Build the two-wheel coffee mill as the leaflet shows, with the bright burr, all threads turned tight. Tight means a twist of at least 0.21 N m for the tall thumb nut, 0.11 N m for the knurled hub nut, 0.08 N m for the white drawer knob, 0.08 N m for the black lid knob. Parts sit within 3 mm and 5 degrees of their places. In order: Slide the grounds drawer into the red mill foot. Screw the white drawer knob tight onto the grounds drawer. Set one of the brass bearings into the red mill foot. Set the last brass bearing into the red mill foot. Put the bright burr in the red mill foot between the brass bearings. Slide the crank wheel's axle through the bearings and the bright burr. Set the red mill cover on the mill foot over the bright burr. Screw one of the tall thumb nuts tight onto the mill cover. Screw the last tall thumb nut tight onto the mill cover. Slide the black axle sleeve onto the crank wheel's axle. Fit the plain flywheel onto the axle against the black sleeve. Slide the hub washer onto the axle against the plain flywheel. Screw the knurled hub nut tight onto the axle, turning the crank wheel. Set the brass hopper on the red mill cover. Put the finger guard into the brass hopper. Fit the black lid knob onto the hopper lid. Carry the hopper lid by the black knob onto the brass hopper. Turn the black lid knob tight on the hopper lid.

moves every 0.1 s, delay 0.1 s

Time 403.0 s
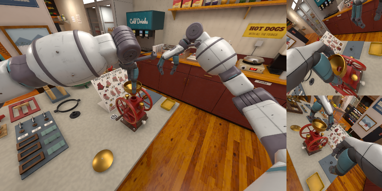C538 R543567402500600501401500516042t522527653i534589655m509590655e622573324 L486573365499600500517500401096t522498653i534383655m509382654e386538292 E478537

L500506500
L500504499
L500502499
hold
hold
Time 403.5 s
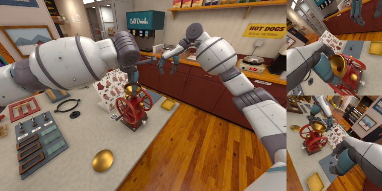C538 R543567402500600501401500516042t522527653i534589655m509590655e622573324 L486575365499600500517500401096t522498653i534383655m509382654e386540292 E478537

hold
hold
hold
L500497499
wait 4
L501499499
L501500499500499501500
L501502499
L501503500500500501500
L500503500
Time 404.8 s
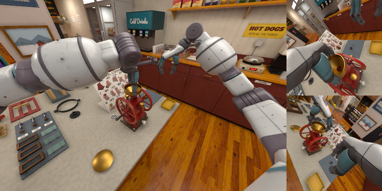C538 R543567402500600501401500516042t522527653i534589655m509590655e622573324 L487576365498600500518500402096t522498653i534383655m509382654e387540292 E478537

L500503500
L499503500
L500503499
L500504499
L500506500
